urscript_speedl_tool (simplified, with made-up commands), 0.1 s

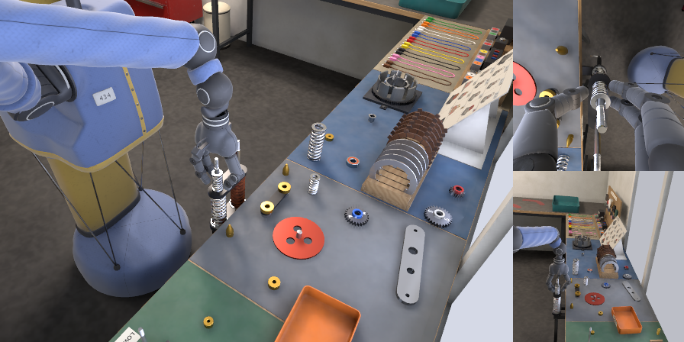R -75 687 707, 0 100 0, -82 0 57, 34, tips 0 -29 176, 15 27 178, -15 28 178. Base. Camera 782, 2 68 73, 100 -3 0

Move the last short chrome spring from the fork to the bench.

speedl(in_tool([0.000, 0.000, 0.000, 0.00, 0.00, 0.00]), a=5)
rq_move(211)
set_thumb([0.000, 0.021, 0.000])
set_index([0.000, -0.021, 0.000])
set_middle([0.000, -0.025, 0.000])
set_base([0.000, 0.000, 0.00])
